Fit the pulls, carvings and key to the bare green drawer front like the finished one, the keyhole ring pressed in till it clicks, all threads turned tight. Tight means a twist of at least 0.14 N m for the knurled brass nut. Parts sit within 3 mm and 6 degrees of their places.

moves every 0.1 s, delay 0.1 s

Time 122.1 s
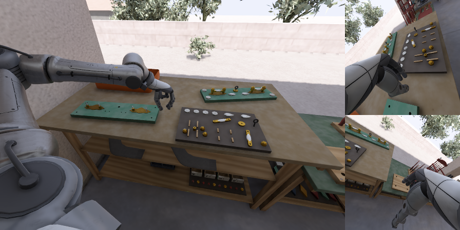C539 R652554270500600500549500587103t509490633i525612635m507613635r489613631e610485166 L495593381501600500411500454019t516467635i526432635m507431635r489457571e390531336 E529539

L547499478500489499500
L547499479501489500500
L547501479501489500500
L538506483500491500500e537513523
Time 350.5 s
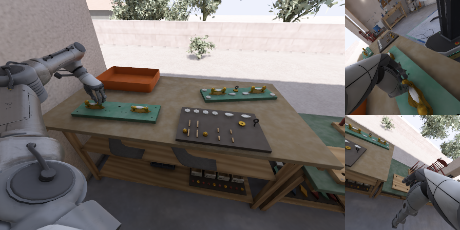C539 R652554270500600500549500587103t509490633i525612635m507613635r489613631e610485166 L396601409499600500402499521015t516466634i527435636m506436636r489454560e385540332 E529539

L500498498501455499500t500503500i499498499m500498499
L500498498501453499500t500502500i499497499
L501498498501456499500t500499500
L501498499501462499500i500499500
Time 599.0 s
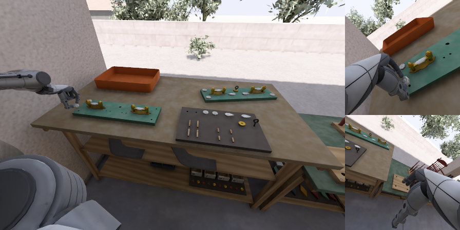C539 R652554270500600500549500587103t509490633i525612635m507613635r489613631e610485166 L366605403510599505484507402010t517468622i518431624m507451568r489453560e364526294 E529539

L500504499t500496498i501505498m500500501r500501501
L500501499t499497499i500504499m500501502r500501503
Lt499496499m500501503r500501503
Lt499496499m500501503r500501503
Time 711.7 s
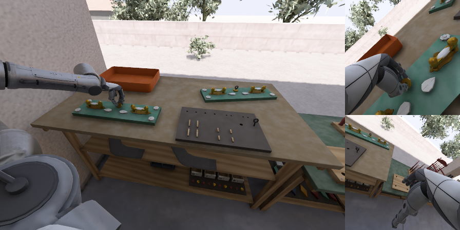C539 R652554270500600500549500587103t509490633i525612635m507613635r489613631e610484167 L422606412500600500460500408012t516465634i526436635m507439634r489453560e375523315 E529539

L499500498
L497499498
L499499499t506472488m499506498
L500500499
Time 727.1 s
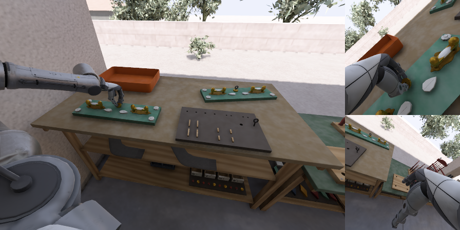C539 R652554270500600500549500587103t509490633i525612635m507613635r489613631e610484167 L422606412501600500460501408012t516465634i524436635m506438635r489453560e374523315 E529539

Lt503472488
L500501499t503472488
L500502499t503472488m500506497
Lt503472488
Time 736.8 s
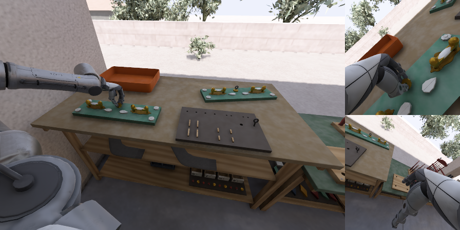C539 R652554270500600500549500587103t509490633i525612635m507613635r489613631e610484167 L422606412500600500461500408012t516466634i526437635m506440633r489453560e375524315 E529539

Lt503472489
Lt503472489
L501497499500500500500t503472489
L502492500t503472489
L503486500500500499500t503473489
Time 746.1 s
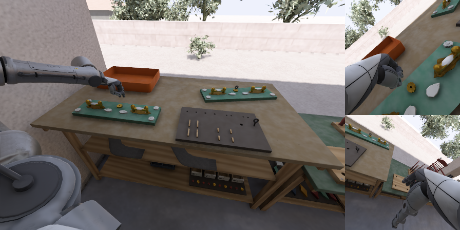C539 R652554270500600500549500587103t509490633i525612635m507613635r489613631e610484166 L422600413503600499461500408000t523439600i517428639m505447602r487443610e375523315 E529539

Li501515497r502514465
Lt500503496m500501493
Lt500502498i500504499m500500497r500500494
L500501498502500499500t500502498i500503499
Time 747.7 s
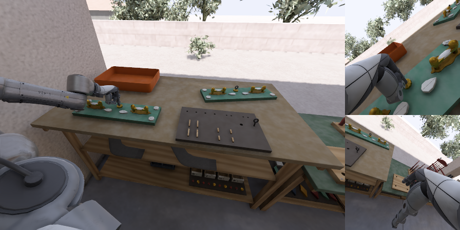C539 R652554270500600500549500587103t509490633i525612635m507613635r489613631e610484166 L422607411514598516462521410000t522453587i519450634m507453580r489457571e371523310 E529539

L501500499
L501503499
L500505499
L499507499i499499500
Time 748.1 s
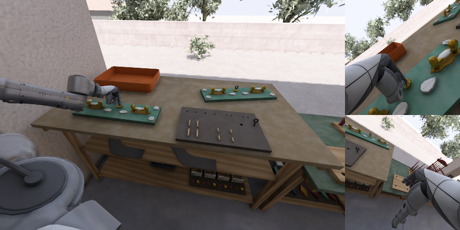C539 R652554270500600500549500587103t509490633i525612635m507613635r489613631e610484167 L422607412514598517462521410000t522453587i519449634m507453580r489457571e371524310 E529539

L499509499
L499508499499500500500
hold
hold
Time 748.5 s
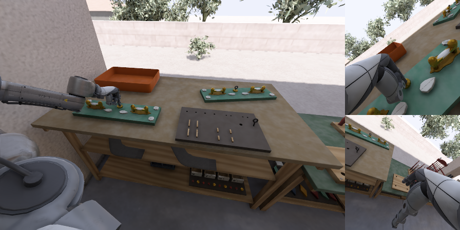C539 R652554270500600500549500587103t509490633i525612635m507613635r489613631e610485167 L422608412515598517462521410000t522453587i519449634m507453580r489457571e371524311 E529539

L498507499
hold
hold
Li500498501
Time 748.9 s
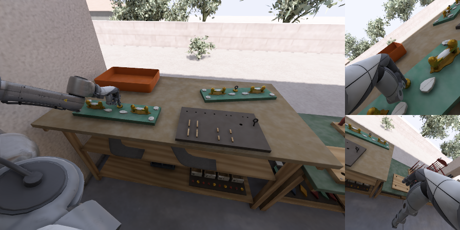C539 R652554270500600500549500587103t509490633i525612635m507613635r489613631e610485167 L422608412515597517462521410000t522453587i519449634m507453580r489457571e371524311 E529539

hold
Li499497501
Li499499500
hold
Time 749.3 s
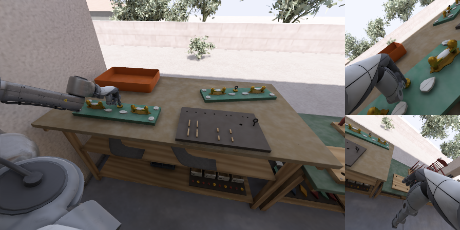C539 R652554271500600500549500587103t509490633i525612635m507613635r489613631e610485168 L422608412515597517462521410000t522453587i518447635m507453580r489457571e371524311 E529539

hold
hold
L499506502499498501500i500502499
L499508501497497501500
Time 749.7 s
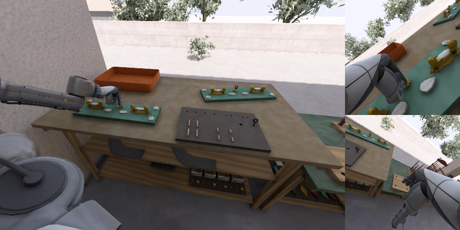C539 R652554271500600500549500587103t509490633i525612635m507613635r489613631e610485168 L422607412515597517463521410000t522453587i519448634m507453580r489457571e371524311 E529539

L498508500495497502500
L498509499494497503500
L498510499494497503500
L498511499495497503500i500500501
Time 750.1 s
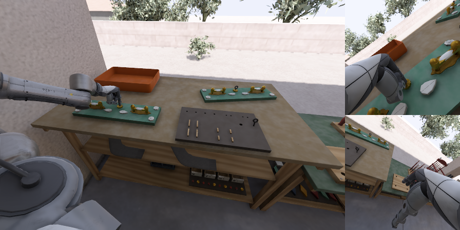C539 R652554271500600500549500587103t509490633i525612635m507613635r489613631e610485167 L422607412512598512467516407000t522453587i519448634m507453580r489457571e372524312 E529539

hold
Li500501500
hold
hold
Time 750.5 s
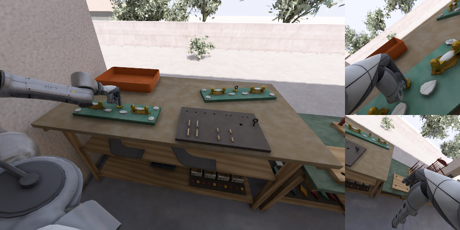C539 R652554271500600500549500587103t509490633i525612635m507613635r489613631e610485168 L422607412511599511468514406000t522453587i519449634m507453580r489457571e372524313 E529539

L498513498i500499500
L497516498
L497518498i499500500
L498519498i499497501
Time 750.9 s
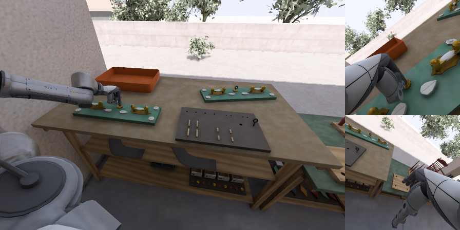C539 R652554271500600500549500587103t509490633i525612635m507613635r489613631e610485168 L422608413511599512468515406000t522453587i519449634m507453580r489457571e372524313 E529539

Li499498500
L498519499i500499500
L498520499
Li500499500
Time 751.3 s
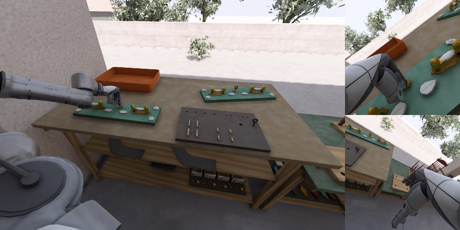C539 R652554271500600500549500587103t509490633i525612635m507613635r489613631e610485168 L422608413511599512468515406000t522453587i519450634m507453580r489457571e372524313 E529539

L498520498497500501500
hold
hold
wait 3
L498504500i499498501
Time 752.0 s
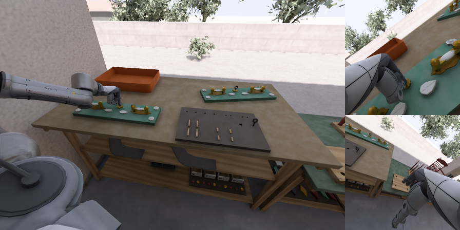C539 R652554271500600500549500587103t509490633i525612635m507613635r489613631e610485168 L422608413512599512468515406000t522453587i519450634m507453580r489457571e372524313 E529539

L498504499
L498490499i499497501
L498474497
L499466498
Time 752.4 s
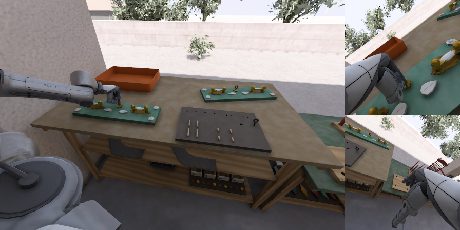C539 R652554270500600500549500587103t509490633i525612635m507613635r489613631e610484166 L422605411511599509468512406000t522453587i518448635m507453580r489457571e372522309 E529539

L501471497i500501500
L501483498
L501493499
hold
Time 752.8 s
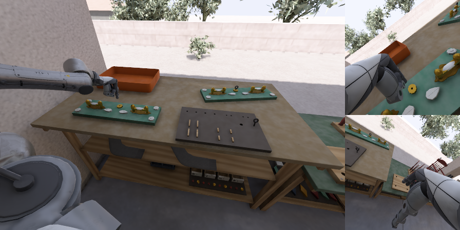C539 R652554270500600500549500587103t509490633i525612635m507613635r489613631e610484167 L422595411511599509468512406000t522453587i519448634m507453580r489457571e371521307 E529539

hold
hold
hold
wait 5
Lt500499507i499492502m500500503
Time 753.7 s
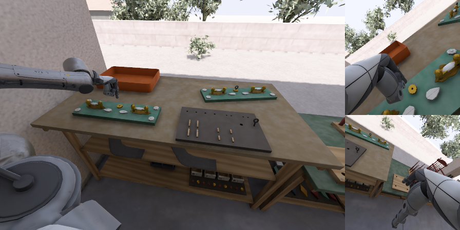C539 R652554270500600500549500587103t509490633i525612635m507613635r489613631e610484166 L422595411511599509468512406000t522453587i519448634m507453580r489457571e371521307 E529539

Lt496506529i500473505m499496521
Lt491530545i502461504m499477543
Lt489549537i506454499m500451548
Lt491549515i506466495m501442529
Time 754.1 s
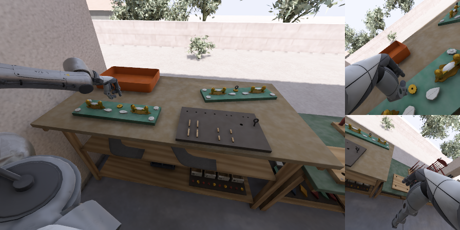C539 R652554270500600500549500587103t509490633i525612635m507613635r489613631e610484166 L422595411511599509468512406047t514480633i521406639m505429626r489457571e371521307 E529539

Lt495528500i505481496m501462508
Lt498512497m501481500
hold
hold
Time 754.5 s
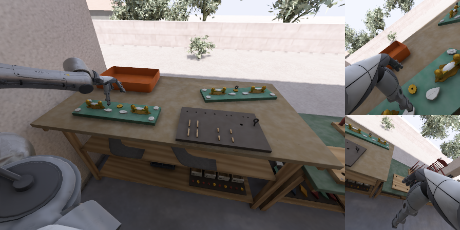C539 R652554270500600500549500587103t509490633i525612635m507613635r489613631e610484166 L422595411511599509468512406104t509509633i525388635m507388635r489457571e371521307 E529539

L500493499t501496501i500501500m500503500
L504487498t501492501i500505500m500507500
L520487494500499500500t502489501i500507500m500509500
L537491491t502489500i500509500m500510500
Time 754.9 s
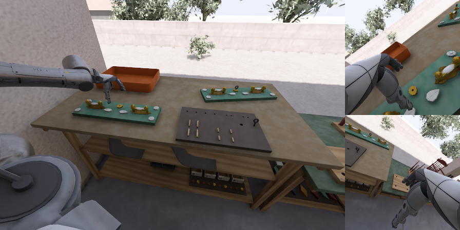C539 R652554270500600500549500587103t509490633i525612635m507613635r489613631e610484167 L425591410511599509469512406092t510502634i525393635m507395635r489457571e371521307 E529539

L549496488501499501500t502490500i500509500m500510500
L554498487501499501500t502490500i500510500m500511500
L556499487501499500500t502490500i500510500m500511500
L555499487501499500500t502490500i500510500m500511500
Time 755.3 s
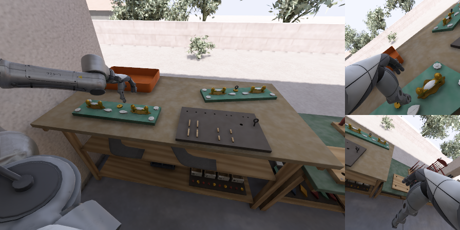C539 R652554270500600500549500587103t509490633i525612635m507613635r489613631e610484167 L447590406509599510470513405065t512488634i525406635m507409635r489457571e374522314 E529539

L555499487500499500500t502489500i500510500m500510500
L555499487500499500500t502491500i500511500m500510500e523505532
L556499487501499500500t501491500i500511500m500510500
L556498487501499500500t501492500i500511500m500511500
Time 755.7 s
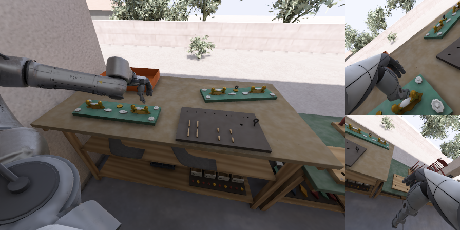C539 R652554270500600500549500587103t509490633i525612635m507613635r489613631e610484166 L471590400508599511472513405039t514476634i525420635m507422635r489457571e383525327 E529539

L554500486500498500500t501492500i500510500m500510500
L554499486t501496500i500505500m500505500
L555499487501499501500i500505500m500503500e541505534
L555499487501499501500t500498500
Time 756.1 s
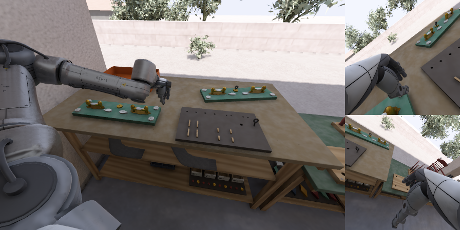C539 R652554270500600500549500587103t509490633i525612635m507613635r489613631e610484166 L495590395507599512474514404023t515469634i525430635m507431635r489457571e399528342 E529539

L555499487i500502500m500502500
L555499487500499500500t501488497i499505498m500506498r500500498
L555499487501499500500t500499500i501500500m500499500r501500500e555504524
L555499487501499501500t500496499i500503499m500501499e557503521
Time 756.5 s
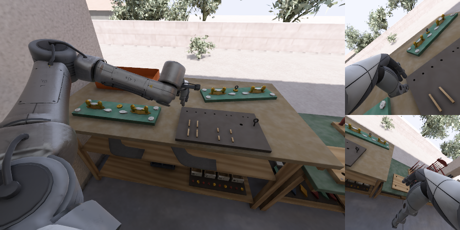C539 R652554270500600500549500587103t509490633i525612635m507613635r489613631e609484166 L519590390507599513476514404012t517463633i525434634m507435634r489457570e420530353 E529539

L554499487501498501500t499504502i501498501m500497501r500500501e558503517
L554499487e558504513
L554499487501499500500e559502508
L554499487501499500500t500501500i500499500
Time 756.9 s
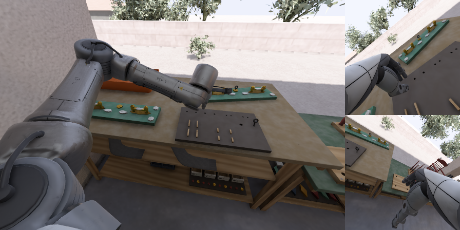C539 R652554270500600500549500587103t509490633i525612635m507613635r489613631e609484166 L542591385505599513478514404018t516466635i526432635m507432635r489457571e445531359 E529539

L554499487501499500500
L554499487501499500500
L553499487501499500500e558503493
L553499487501499500500e557502489
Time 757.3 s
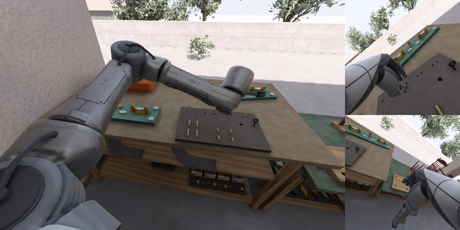C539 R652554270500600500549500587103t509490633i525612635m507613635r489613631e609484166 L566591379503599514479515403019t516467634i526432635m507432635r489457571e470533358 E529539

L554499487501499500500e557503485
L552500488501499500500e555506482
L547500489501499499500e549506481
L539502491501499499500
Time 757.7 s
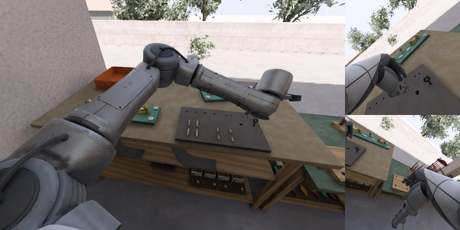C539 R652554270500600500549500587103t509490633i525612635m507613635r489613631e608484166 L588591374502599515481515403019t516467634i526432635m507432635r489457571e493534351 E529539

L522506495
L506509498
L498507501
L498503501
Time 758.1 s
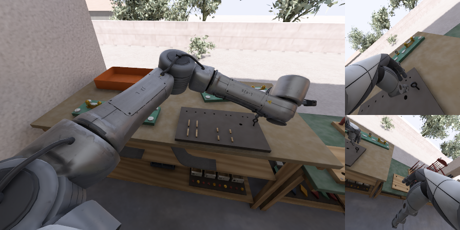C539 R651554270500600500549500587103t509490633i525612635m507613635r489613631e608484166 L595594373502599515481516403019t516467634i526432635m507432635r489457571e499537348 E529539

hold
hold
hold
hold
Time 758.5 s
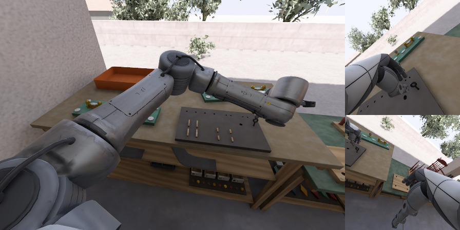C539 R651554270500600500549500587103t509490633i525612635m507613635r489613631e609484166 L595594373503599516481516403019t516467634i526432635m507432635r489457571e499537348 E529539

hold
hold
L497499500
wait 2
L498499500
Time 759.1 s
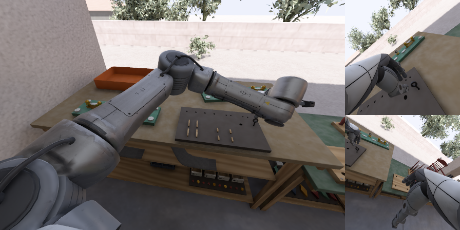C539 R651554270500600500549500587103t509490633i525612635m507613635r489613631e609484166 L594595373503599516481516403019t516467634i526432635m507432635r489457571e498537348 E529539

hold
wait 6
L503502498
L507507498
L509515498
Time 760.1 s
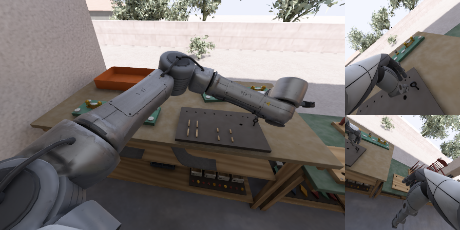C539 R651554270500600500549500587103t509490633i525612635m507613635r489613631e609484166 L596596373503599515481516403019t516467634i526432635m507432635r489457571e500538347 E529539

L507521498
L503518498
L500512499
L499506500
